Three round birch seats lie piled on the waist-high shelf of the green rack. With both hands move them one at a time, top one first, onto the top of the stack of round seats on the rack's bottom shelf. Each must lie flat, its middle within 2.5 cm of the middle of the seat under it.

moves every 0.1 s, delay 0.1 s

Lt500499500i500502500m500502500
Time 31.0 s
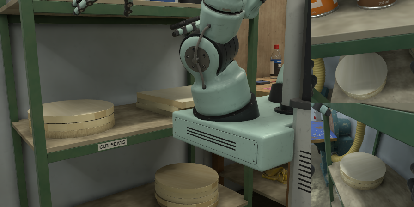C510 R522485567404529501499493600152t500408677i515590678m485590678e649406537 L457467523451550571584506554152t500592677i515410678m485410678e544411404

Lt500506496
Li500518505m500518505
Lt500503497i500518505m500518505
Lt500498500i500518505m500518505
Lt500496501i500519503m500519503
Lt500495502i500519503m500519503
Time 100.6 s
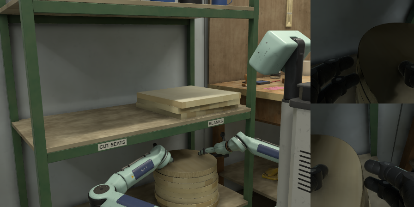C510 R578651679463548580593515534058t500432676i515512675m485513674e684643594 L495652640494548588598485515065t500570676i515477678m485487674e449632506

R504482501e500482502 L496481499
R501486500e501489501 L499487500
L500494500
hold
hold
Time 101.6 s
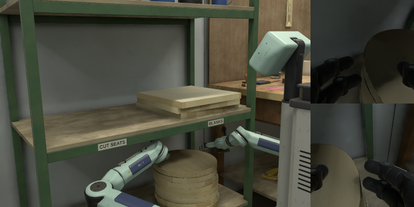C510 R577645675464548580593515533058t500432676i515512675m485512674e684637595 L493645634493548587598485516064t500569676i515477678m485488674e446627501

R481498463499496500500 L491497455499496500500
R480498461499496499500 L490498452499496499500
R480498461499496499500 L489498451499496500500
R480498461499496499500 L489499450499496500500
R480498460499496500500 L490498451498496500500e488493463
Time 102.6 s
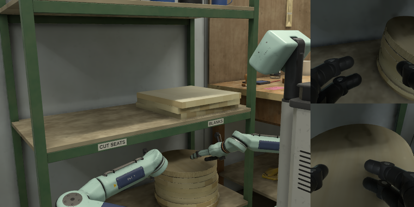C510 R559642634455552572588515544058t500432676i515512675m485512674e676621599 L484642584482553583594485530064t500569676i515477678m485488674e434616462

R504487456492499495500e489472501 L507487455490499498500
R507486457491500494500 L509486456489500498500
R509485460491500494500 L510485459490500498500
R508487463491500495500 L510487463490500498500
R507490472493500496500 L507490472492500498500
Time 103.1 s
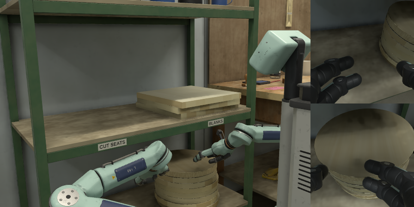C510 R563635610460567563589513543058t500432676i515512675m485512674e671607599 L488635559483567573593487533063t500569676i515477678m485488674e436604449

R505493481495500497500 L505493481494500499500
R502496490497500498500 L503497490
hold
R500500500
hold
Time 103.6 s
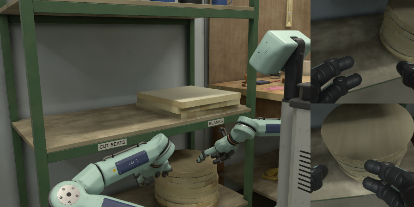C510 R564633604462570560590512543058t500432676i515512675m485512674e670603598 L490633554484570569593488534063t500569676i515477678m485488674e437601446

hold
hold
hold
hold
hold
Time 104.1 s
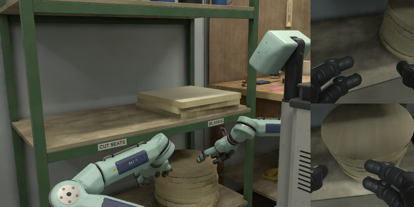C510 R564633604462570560590512543058t500432676i515512675m485512674e670603598 L490633554484571569593488534063t500569676i515477678m485488674e437601446

hold
hold
hold
hold
hold
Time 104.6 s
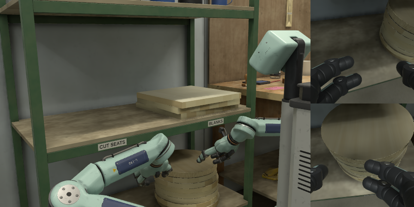C510 R564633604462571560590512543058t500432676i515512675m485512674e670603598 L490633554484571569593488534063t500569676i515477678m485488674e437601446

done
